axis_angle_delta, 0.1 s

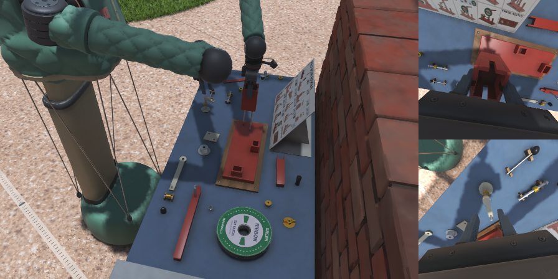R 494 211 139, 18 -10 -98, 46 89 0, 40. L 718 88 254, 0 0 -100, 0 -100 0, 58. Base. Camera 801 -1126 1131, -15 70 -70, 98 22 0

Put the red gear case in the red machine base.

right position: 0.0 0.0 0.0
left position: 0.1 0.0 -0.8; gripper: 4.8
base: 0.0 0.0 0.0
